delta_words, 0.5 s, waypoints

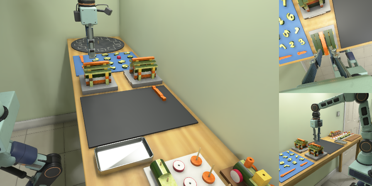R -196 281 775, 0 100 -1, 34 -1 -94, 30. Base. Camera 448, 3 53 85, 100 -5 0

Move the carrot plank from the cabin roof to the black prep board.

R left 4 down 35 away 1 tipaway 0 B500500500
